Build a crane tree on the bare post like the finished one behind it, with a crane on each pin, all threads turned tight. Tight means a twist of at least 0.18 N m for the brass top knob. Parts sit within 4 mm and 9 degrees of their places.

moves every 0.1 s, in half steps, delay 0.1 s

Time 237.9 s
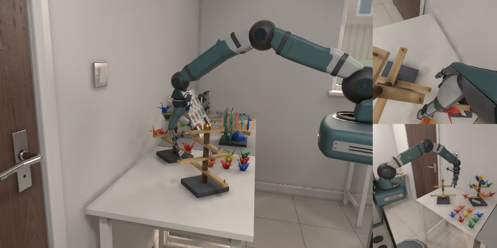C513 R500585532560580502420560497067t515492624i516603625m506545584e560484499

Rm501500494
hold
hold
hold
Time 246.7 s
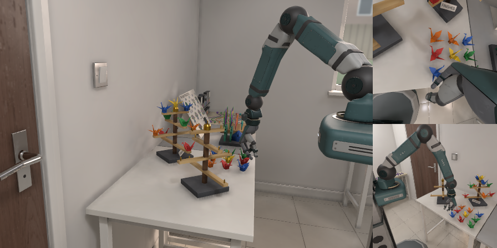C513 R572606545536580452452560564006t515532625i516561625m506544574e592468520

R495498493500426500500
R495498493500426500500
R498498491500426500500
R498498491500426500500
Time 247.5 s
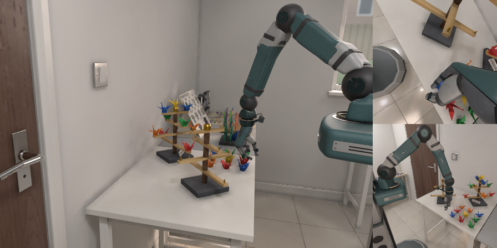C513 R572606544559580509421560488006t515532625i516561625m506544574e588467516

R502498492500426500500
R504498493500426500500
R503498495500426500500
R505500495500426500500
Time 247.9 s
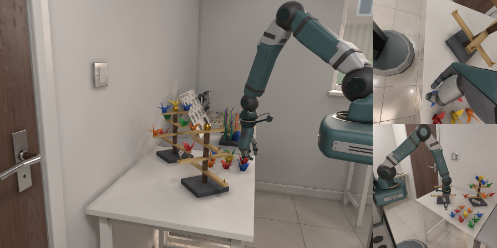C513 R572605543546580539439560449006t515532625i516561625m506544574e587466513

R505500495500426500500
R505500495500426500500
R505500497500428500500
R507502497500428500500
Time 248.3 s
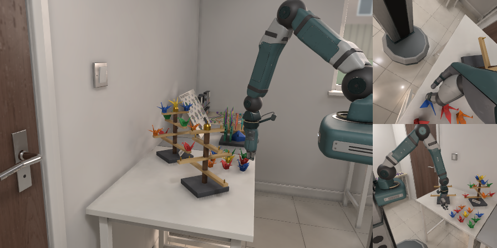C513 R572605543520580557473560425006t515532625i516561625m506544574e587464512

R506504499500426500500
R506506501500428500500
R505510505500432500500
R503514505498440500500
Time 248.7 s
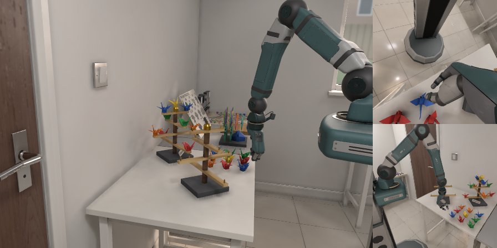C513 R572606543489580559515561422006t515532625i516561625m506544574e588463512

R500518508500454500500
R498520508500470500500
R499514504500486500500
hold
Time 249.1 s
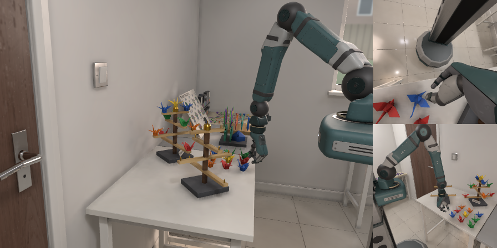C513 R572610544472580553537560429006t515532625i516561625m506544574e588466515

R500500500
hold
R500502502
R499510504
R497518505
R496528509
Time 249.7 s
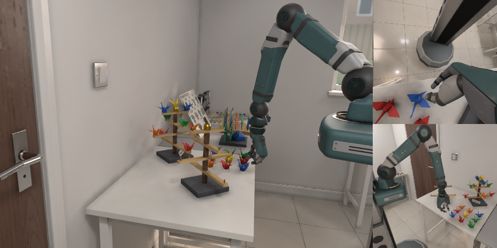C513 R572611545472580553537560430006t515532625i516561625m506544574e587467516

R493532511
R493532513
R492528517500502500500
R492524517
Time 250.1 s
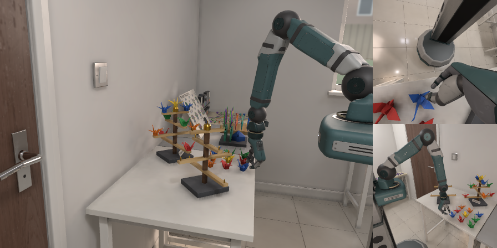C513 R570617547472580553537560429006t515532625i516561625m506544574e585473519

R493522513
R496512507
hold
hold
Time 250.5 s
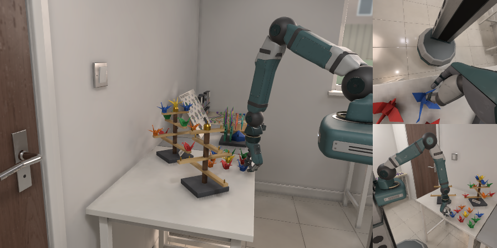C513 R569622550472580553537560429006t515532625i516561625m506544574e584477522

R500500500
Rt500506500i500495500
hold
Rt500506500i501495500
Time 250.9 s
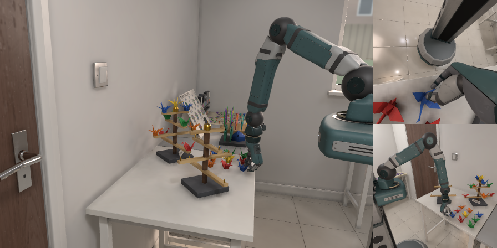C513 R569622550472580553537560429005t515533625i516561626m506544574e584477522

Rt500506500i501494500
Rt500502500
Rt500504498i500496498m500500499
R500496500m500500497
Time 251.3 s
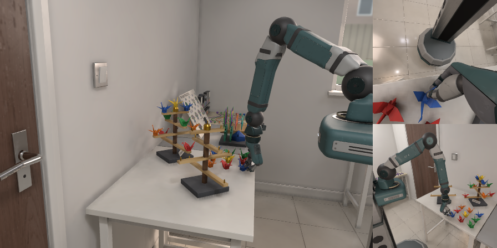C513 R569622550472580553537560429000t515537625i516556626m506544574e584477522

R498476498i500498498
R500450492m500500497
R499424479
R498408465
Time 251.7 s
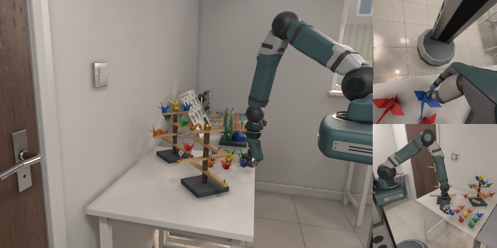C513 R569615548472580554537560429000t515538624i516556625m506544571e585473519

R497398450500502500500
R496392437
R495392431
R494394429
